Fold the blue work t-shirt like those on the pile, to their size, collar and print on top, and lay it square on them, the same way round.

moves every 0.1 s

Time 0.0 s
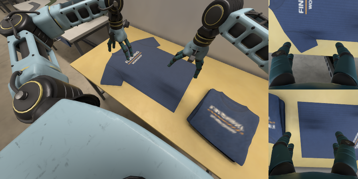C560 R561584329500600500417500556112t519434631i519566631m481566631r481434631e592540259 L480586361500600500583500444112t519566631i519434631m481434631r481566631e413543326 E533560

R500499498 L500499498
E491499
E467498
E433496
E399494
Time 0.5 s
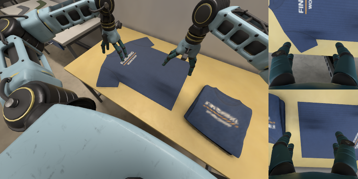C560 R551584335500600500412500547112t519434631i519566631m481566631r481434631e589540269 L467586358500600500588500453112t519566631i519434631m481434631r481566631e404543316 E527560

E373493
R501500499 E361492
E365492
E385493
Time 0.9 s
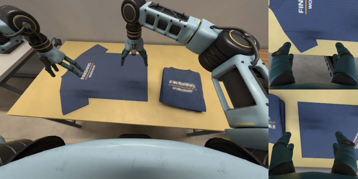C558 R492585347500600500400500495112t519434631i519566631m481566631r481434631e558541310 L408587323500600500600500506112t519566631i519434631m481434631r481566631e375543255 E496558

E417495
hold
hold
hold
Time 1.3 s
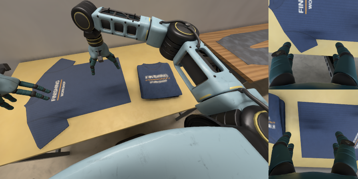C557 R460585340500600500406500467112t519434631i519566631m481566631r481434631e535541323 L386587294500600500594500533112t519566631i519434631m481434631r481566631e374544219 E480557

hold
hold
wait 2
E507500
E529500
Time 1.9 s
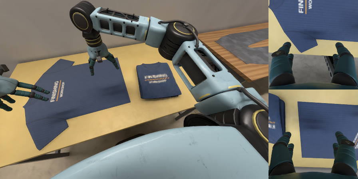C557 R461585340500600500405500468112t519434631i519566631m481566631r481434631e535541322 L387587295500600500594500533112t519566631i519434631m481434631r481566631e374544220 E481557

E557500
E576500
E574500
E550500
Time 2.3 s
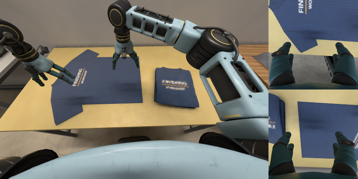C557 R492585346500600500400500495112t519434631i519566631m481566631r481434631e558541309 L408587323500600500600500505112t519566631i519434631m481434631r481566631e375544255 E497557

hold
hold
hold
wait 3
B500501500
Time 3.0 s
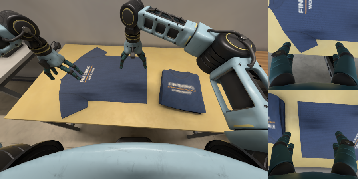C557 R498585347500600500400500501112t519434631i519566631m481566631r481434631e562541306 L413587328500600500600500500112t519566631i519434631m481434631r481566631e377544262 E500557

B500506499
B500516498
B501527497
B501537496
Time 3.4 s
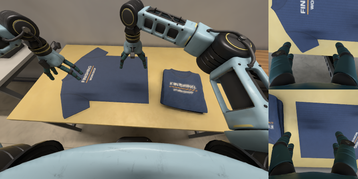C557 R498585347499600500400499501112t519434631i519566631m481566631r481434631e559541306 L413587328500600500600500500112t519566631i519434631m481434631r481566631e373544262 E500557

B501545495
B501552494
B502557493
B502560492
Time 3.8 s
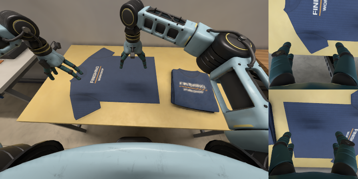C557 R498585347500600500400500501112t519434631i519566631m481566631r481434631e562541306 L413587328500600500600500500112t519566631i519434631m481434631r481566631e376544262 E500557

B502561492
B502559493
B502555494
B501550494
